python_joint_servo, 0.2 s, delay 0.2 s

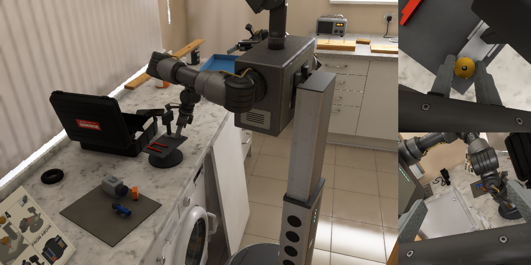R joints -2 58 35 135 -53 46 -89, 338 -275 1356, 14 99 -7, 97 -15 -17, 110. L joints 95 -6 -123 97 -70 -15 41, 503 45 1026, 31 16 -94, 45 -89 0, 27. Torso joints 925. Base. Camera -428 1258 1927, 48 -72 -51, -85 -53 -5
right.servo_j([-0.042, 1.013, 0.609, 2.359, -0.923, 0.802, -1.551])
right.gripper.move(0.110)
left.servo_j([1.654, -0.112, -2.142, 1.696, -1.214, -0.258, 0.713])
left.gripper.move(0.027)
torso.move(0.925)
base.move(0.000, 0.000, 0.000)

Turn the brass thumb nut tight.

right.servo_j([-0.042, 1.013, 0.609, 2.361, -0.922, 0.801, -1.549])
left.servo_j([1.658, -0.101, -2.147, 1.720, -1.196, -0.280, 0.666])
left.gripper.move(0.017)
